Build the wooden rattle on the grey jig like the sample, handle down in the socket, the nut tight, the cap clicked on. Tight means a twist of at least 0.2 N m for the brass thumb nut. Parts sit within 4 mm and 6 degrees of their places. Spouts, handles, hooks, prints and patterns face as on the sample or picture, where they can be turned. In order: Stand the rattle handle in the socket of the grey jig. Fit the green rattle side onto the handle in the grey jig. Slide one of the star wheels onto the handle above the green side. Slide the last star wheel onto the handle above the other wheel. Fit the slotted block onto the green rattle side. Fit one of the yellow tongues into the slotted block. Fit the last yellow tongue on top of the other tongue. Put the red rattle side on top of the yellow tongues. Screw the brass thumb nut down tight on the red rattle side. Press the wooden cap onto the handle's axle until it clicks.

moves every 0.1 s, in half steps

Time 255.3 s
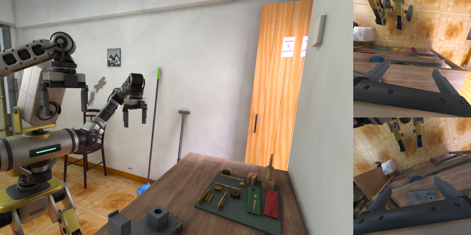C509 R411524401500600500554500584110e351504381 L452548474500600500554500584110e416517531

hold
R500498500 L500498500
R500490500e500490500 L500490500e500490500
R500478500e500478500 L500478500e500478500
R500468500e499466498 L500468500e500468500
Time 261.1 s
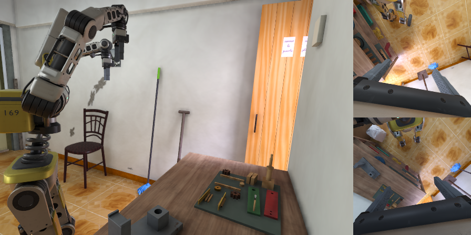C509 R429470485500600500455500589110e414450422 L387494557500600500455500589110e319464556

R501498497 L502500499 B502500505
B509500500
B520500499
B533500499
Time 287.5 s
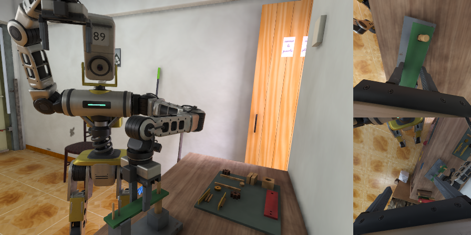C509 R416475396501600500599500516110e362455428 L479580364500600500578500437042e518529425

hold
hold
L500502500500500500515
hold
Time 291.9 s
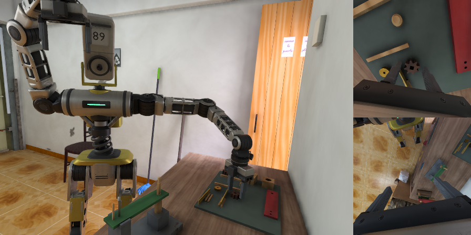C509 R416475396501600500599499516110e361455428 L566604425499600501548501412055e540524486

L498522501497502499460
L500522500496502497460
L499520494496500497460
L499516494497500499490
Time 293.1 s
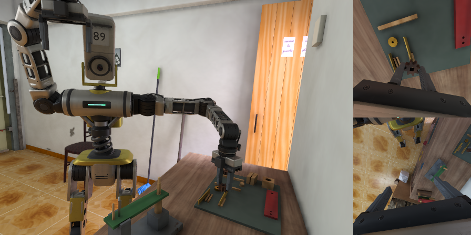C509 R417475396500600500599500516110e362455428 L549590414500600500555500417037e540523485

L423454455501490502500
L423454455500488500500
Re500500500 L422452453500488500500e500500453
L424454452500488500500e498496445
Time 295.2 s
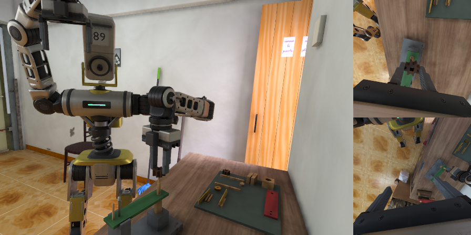C509 R416475396501600500599500516110e362455428 L491561379500600500578500438037e529521438

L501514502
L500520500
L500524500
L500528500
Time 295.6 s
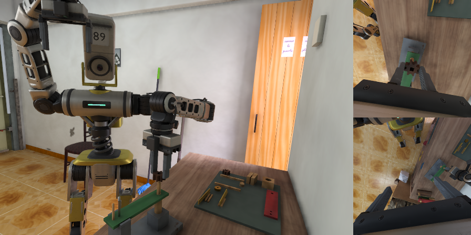C509 R416475396501600500599500516110e362455428 L491565379499600499579500439037e530522439

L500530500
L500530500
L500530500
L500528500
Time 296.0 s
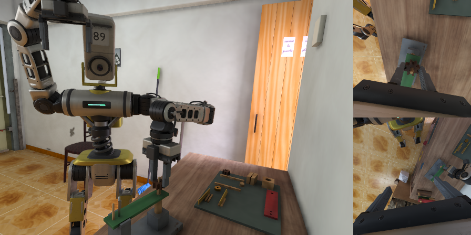C509 R416475396501600500599500516110e362455428 L491572379499600499579500439037e530525440

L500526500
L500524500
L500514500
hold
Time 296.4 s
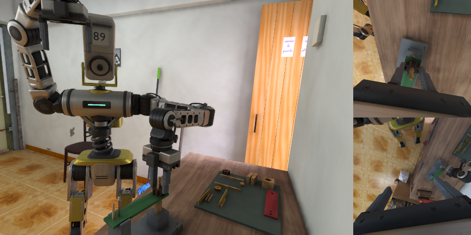C509 R416475396501600500599500516110e362455428 L491576379499600499579500439037e530527440

hold
L500502500500500500515
hold
hold
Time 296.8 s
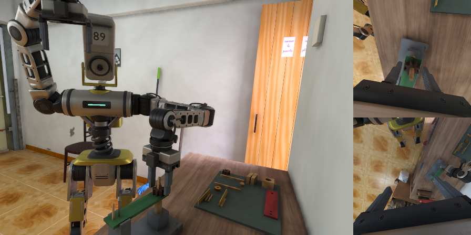C509 R416475396501600500599500516110e362455428 L491576379499600499579500439052e530527440

hold
L501488502
L504468505
L520464519500498500511
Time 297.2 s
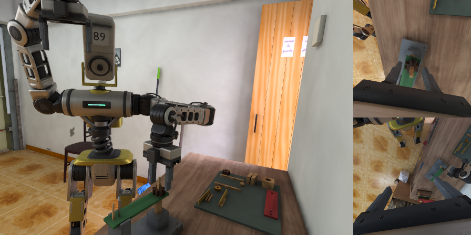C509 R416475396501600500599500516110e362455428 L491573379499600499579500439052e530526441

L545478543500494500500
L565498562500492500500
L573514569500492500500
L572522572500492500500
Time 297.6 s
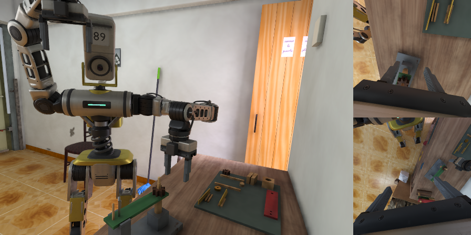C509 R417475396501600500599499516110e362455428 L506573393499600499582500443063e537525456

L572526572500492500500
L572526572502494499500
L570524573502494499500
L569524576502492499500
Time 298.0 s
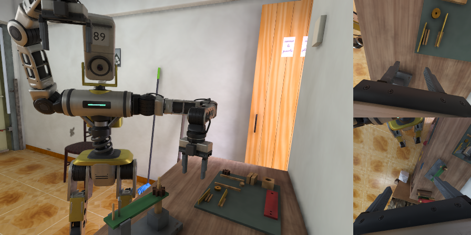C509 R416475396501600500599499516110e362455428 L522578410499600499585500448063e540524477

L567526576500492500500
L567526576500492500500
L566524577502492499500e486486582
L564524578502492499500e481490576
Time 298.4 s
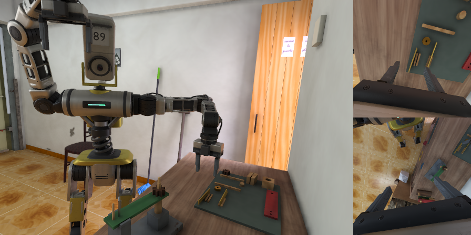C509 R416475396501600500599499516110e362455428 L536584427500600499588500453063e538520497

L562524579500492500500
L564526583500492500500
L562526583502492499500
L559524583502492499500
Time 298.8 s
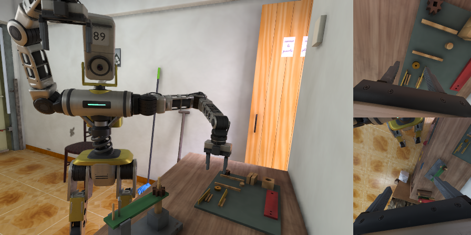C509 R416475396501600500599499516110e361455428 L550589445500600500591500459063e532517511

L557524583500492500500
L556524584500492500500
L554524585502492499500e477500535
L553524583502492499500
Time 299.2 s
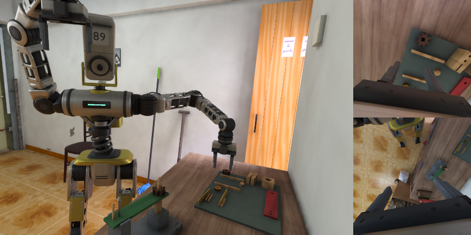C509 R416475396501600500599499516110e362455428 L562595464500600500593500464063e527515520

L550522578500494500500
L542518564500494500500
L528512544
L516508524501498497500
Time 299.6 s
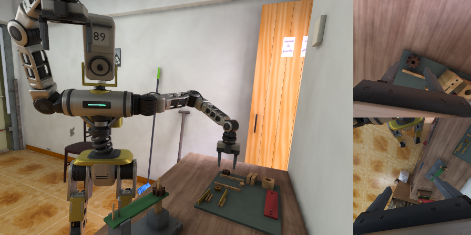C509 R416475396501600500599500516110e362455428 L570598477499600500595500468063e524515524

L506502508
L501500502
hold
hold
L500512500501500502492
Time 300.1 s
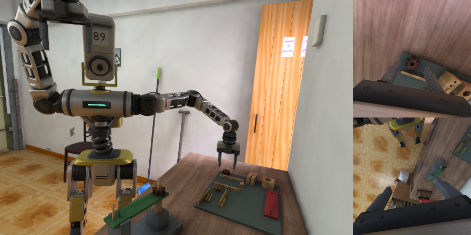C509 R416475396501600500599500516110e362455428 L570599477500600500595500468063e524515524

L500524500
L499528498
L499526498
L500522500
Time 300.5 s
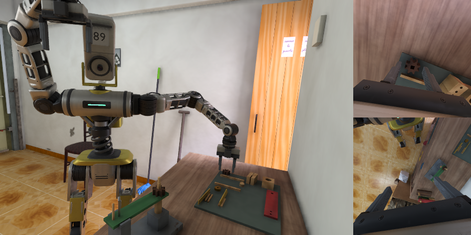C509 R416475396501600500599500516110e362455428 L570604477500600500595501468055e525516522

L500518500
L500510500
hold
hold
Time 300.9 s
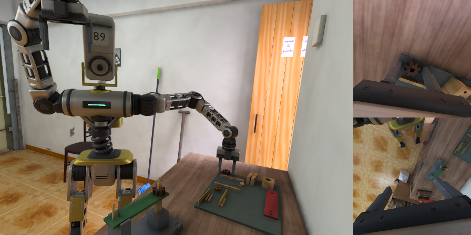C509 R416475396501600500599500516110e362455428 L570607477500600500595500468055e526516522

L500500500500500500460
L500500500500500500460
L500500500500500500460
L500500500500500500490
L499496498500500500490
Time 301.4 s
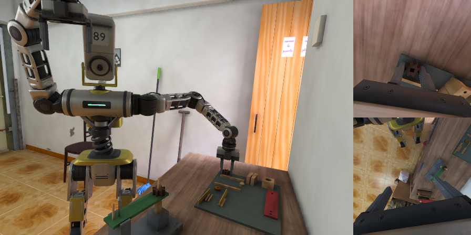C509 R416475396501600500599500516110e362455428 L570607477500600500595500468037e526516522

L497478493500502500490
L490460485
L473454457500504500500
L456458430500506500500e503498496
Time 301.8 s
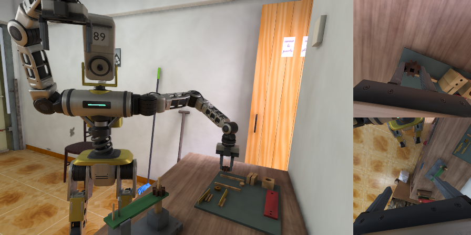C509 R416475396501600500599500516110e362455428 L567599472500600500594500466037e525514522

L447462417500508500500
L445462413500508500500
L443462414500508500500
L443462414498508501500
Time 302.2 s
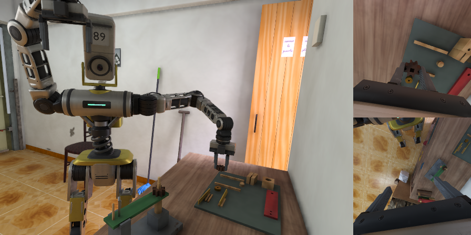C509 R416475396500600500599500516110e362455428 L555591453501600500592500460037e529515517

L442462415498508501500
L440462416501508502500
L438464417501508502500
L436464417500508500500
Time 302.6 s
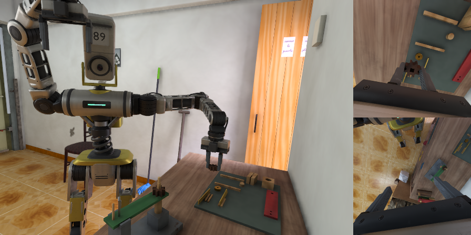C509 R416475396500600500599500516110e362455428 L542582435500600500589500455037e535517506

L434462418500510500500
L435462420500510500500
L435462420498508501500
L433462421498508501500
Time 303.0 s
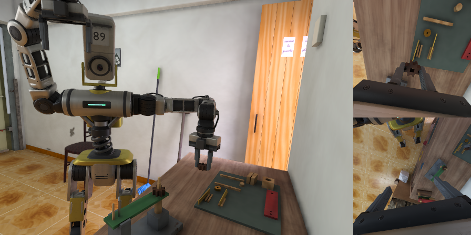C509 R416475396500600500599500516110e362455428 L528574417500600500586500449037e540521488

L430462423500508500500
L429462425500508500500e498506399
L429462425500508500500e491498398
L427464426500508500500
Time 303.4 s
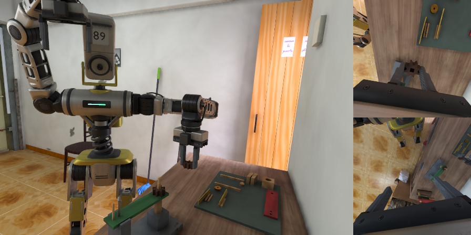C509 R416475396501600500599499516110e361455428 L512565400500600500583500444037e539523465

L428464428500508500500
L428464428498508501500
L430472432498508501500
L436484440500508500500
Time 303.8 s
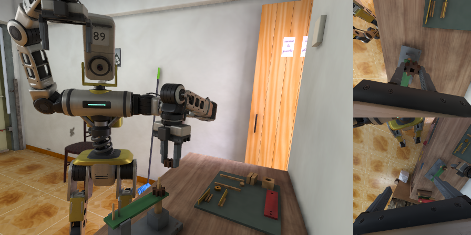C509 R416475396500600500599500516110e362455428 L496558384500600500579500439037e532522444

L460506462
L483524484
L498522496
hold
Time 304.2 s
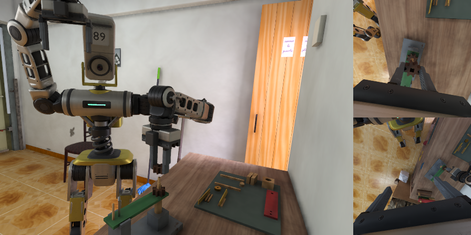C509 R417475396500600500599500516110e362455428 L491561378500600500578500437037e528523437

hold
hold
L498510501
L497520499500498500500
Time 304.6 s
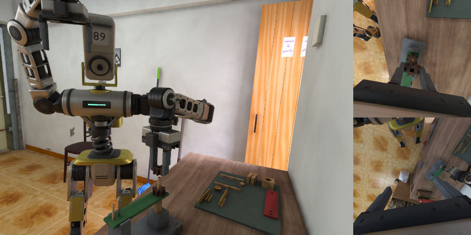C509 R416475396501600500599500516110e362455428 L491562379500600500578500437037e528523438

L497522499
L500520500498498501500
L500522500
L500524500500500500500
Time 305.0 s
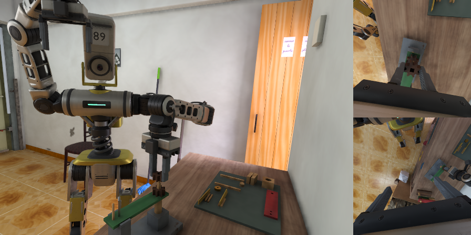C509 R416475396501600500599500516110e362455428 L491567378500600500579500438037e529525438

L500526500e500502500
L500528500
L500526500
L500524500
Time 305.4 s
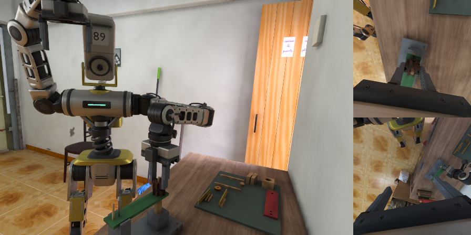C509 R416475396501600500599500516110e362455428 L491573378500600500579500438037e529527439

L500514500
hold
hold
L500502500500500500515
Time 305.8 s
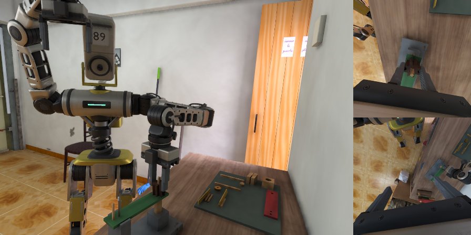C509 R416475396501600500599500516110e362455428 L490574378500600500579500438040e529527439

hold
hold
hold
L500486500
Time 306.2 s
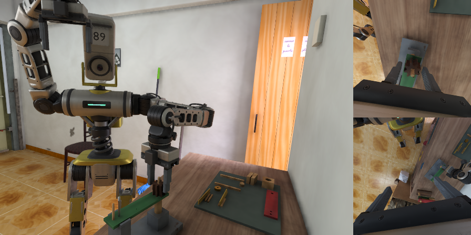C509 R416475396501600500599500516110e362455428 L490574379500600500579500438052e529527439

L503466501
L512452507500492500500
L527448520500480500500
L545464534500464500500
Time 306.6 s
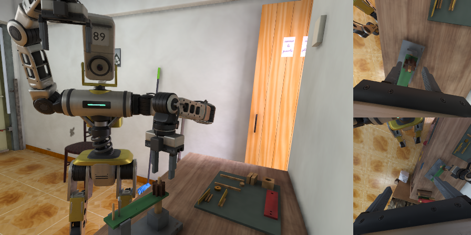C509 R416475396501600500599499516110e362455428 L495564381500600499585500447052e531524441

L562492546500448500500
L571512555500438500500
L574520558500436500500
L576524557501436502500
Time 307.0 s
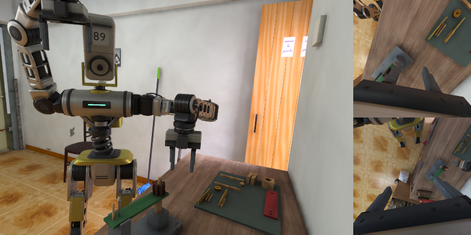C509 R416475396501600500599499516110e362455428 L510566394500600499600500491052e537524457

L576524557501436502500
L577524559502436499500
L577524559502436499500
L578524556500436500500
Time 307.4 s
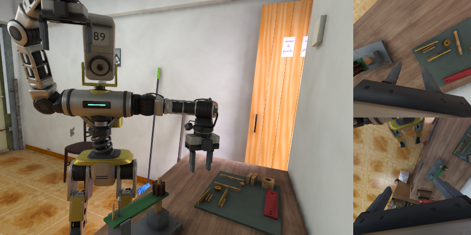C509 R416475396501600500599499516110e362455428 L527572407500600500592500540052e540524475

L578524556500436500500
L577524559500436500500
L577524559500436500500
L577524559502436499500
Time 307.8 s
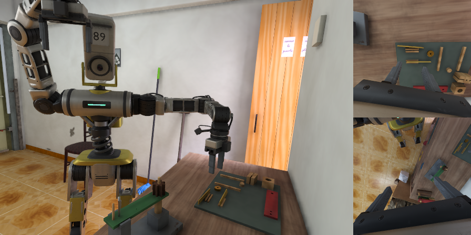C509 R416475396501600500599499516110e362455428 L544577419500600500562501579052e539521490

L576522557502436499500e493494545
L576522557500436500500e490494540
L576524557500436500500e490492536
L577524559500436500500e493498528
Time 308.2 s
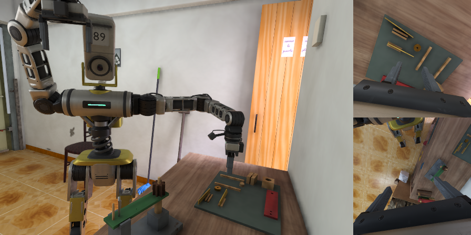C509 R416475396501600500599500516110e362455428 L561582432499600500517500599052e537519499

L576524557499436498500e494500520
L578524556501438497500
L577524559502438499500
L577522559500436500500
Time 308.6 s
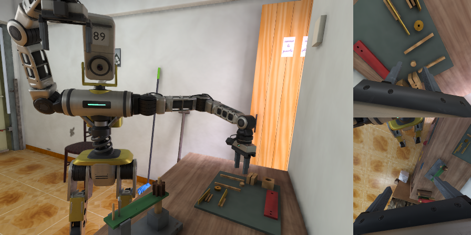C509 R416475396501600500599499516110e361455428 L578588445500600500468500595052e536519502

L577522559500436500500
L573524556500438500500
L571522551499442498500
L558518543501452497500
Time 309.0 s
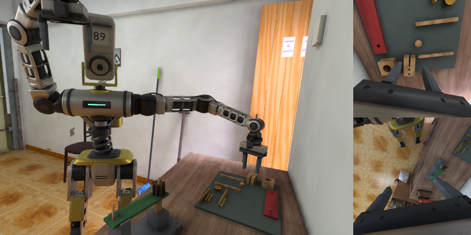C509 R416475396501600500599499516110e361455428 L594593457500600500429500571052e537519499

L541512531502466499500
L523506516500480500500
L510502506
hold
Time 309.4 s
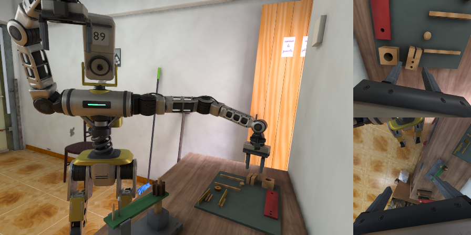C509 R416475396501600500599499516110e361455428 L599594461500600500421500561052e538521496

hold
L500516500500500500494
L500530500
L500536500
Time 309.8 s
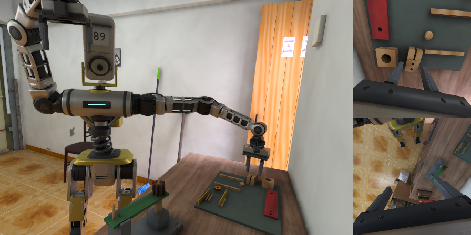C509 R416475396501600500599500516110e361455428 L599598461500600500420500561046e538521495

L500534500
L500530500
L501524502
L500514500
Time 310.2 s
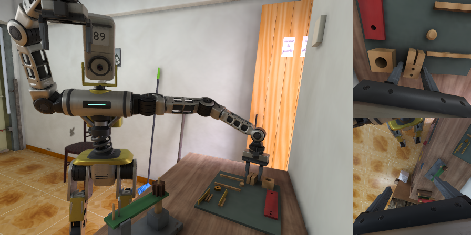C509 R416475396501600500599500516110e361455428 L599604461500600500421500561046e539522492

hold
hold
L500500500502500499460
L500500500500500500460
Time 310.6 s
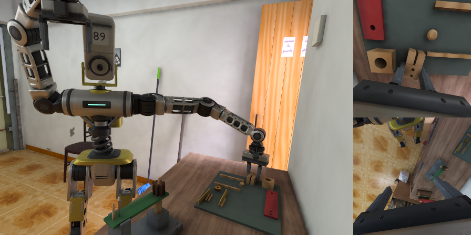C509 R416475396501600500599500516110e361455428 L599604461500600500421500561034e539522491

L500500500500500500466
hold
L500496500
L496478497
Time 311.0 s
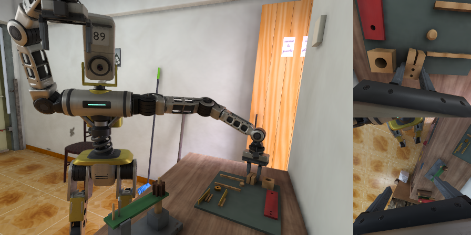C509 R417475396501600500599500516110e361455428 L598604461500600500421500561034e539522492

L493458490500504500500
L476448469500520500500
L459448446500536500500
L446458428500548500500
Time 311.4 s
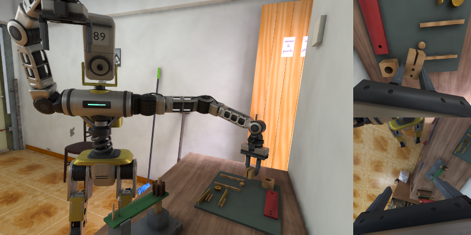C509 R416475396500600500599500516110e362455428 L592593452501600500434500575034e538520496

L439468418498554501500
L437474415501556502500
L437476415501556502500
L435476416500556500500
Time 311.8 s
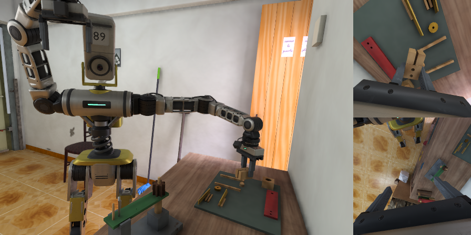C509 R417475396500600500599500516110e362455428 L578587433500600500471500596034e539520493

L435474416500556500500
L434474416498556501500
L433474419499556503500
L430474423500556500500
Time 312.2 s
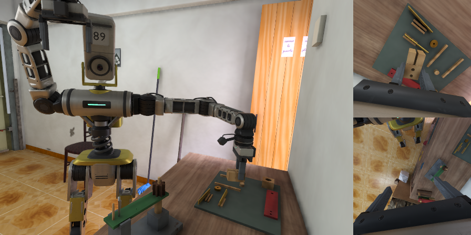C509 R416475396500600500599500516110e362455428 L564581415500600500514500599034e540522485

L428474424500556500500
L424474425500556500500
Re500502500 L424474428500556500500e498500439
L422472429500556500500
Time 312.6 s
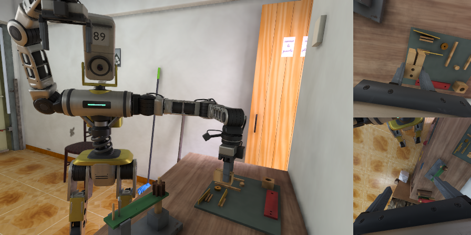C509 R416475396501600500599500516110e362455428 L547575399501600500555500584034e540524472

L422472429500556500500
L420474430501556502500
L423474431501556502500
L422474433498556501500
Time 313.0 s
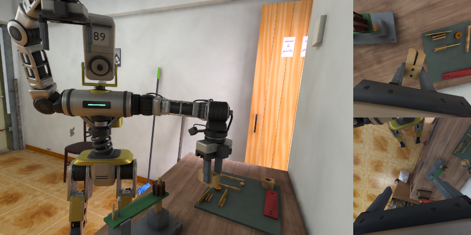C509 R416475396500600500599500516110e362455428 L530569383500600500585500553034e537524456

L418474435498556501500
L414472437500556500500
L413474439500554500500e462488425
L413474442500554500500e455482428
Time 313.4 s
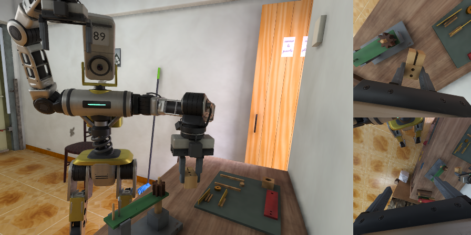C509 R417475396501600500599500516110e362455428 L511563369500600500599500513034e530522440

L412474445498554501500e453484434
L410474446498556501500e446486433
L410474446500556500500e437486433
L410474446500554500500e430482436
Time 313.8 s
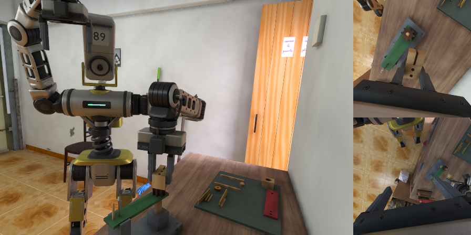C509 R416475396500600500599500516110e362455428 L491557357500600501596500470034e518519424

Re500500500 L410476446498554501500e426480442
L417484451497552499500
L429496458497546499500
L457514474500528500500
